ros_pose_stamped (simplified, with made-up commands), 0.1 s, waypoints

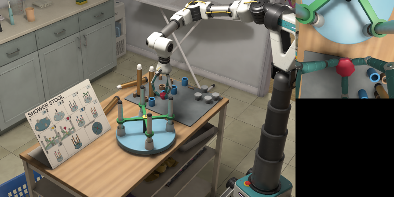R 484 -399 165, 0 0 -100, 1 -100 0, 33, tips 0 -21 197, 19 12 198, -21 12 198. Base. Camera 1615 1197 1383, -46 -71 -54, -84 54 0
pose: {position: {x: 0.4840, y: -0.3988, z: 0.1647}, orientation: {x: -1.000, y: -0.006, z: -0.001, w: 0.002}}
gripper: {position: 0.0325}
thumb: {thumb_x: 0.0000, thumb_y: -0.0209, thumb_z: 0.1973}
index: {index_x: 0.0194, index_y: 0.0122, index_z: 0.1982}
middle: {middle_x: -0.0207, middle_y: 0.0123, middle_z: 0.1984}
base: {forward: 0.0000, left: 0.0000, turn_left: 0.000}

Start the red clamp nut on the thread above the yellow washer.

pose: {position: {x: 0.5161, y: -0.3833, z: 0.1743}, orientation: {x: -0.997, y: -0.072, z: -0.002, w: 0.000}}
gripper: {position: 0.0402}
thumb: {thumb_x: 0.0000, thumb_y: 0.0141, thumb_z: 0.1833}
index: {index_x: -0.0283, index_y: -0.0151, index_z: 0.1722}
middle: {middle_x: 0.0275, middle_y: -0.0164, middle_z: 0.1714}
base: {forward: 0.0001, left: -0.0001, turn_left: 0.000}
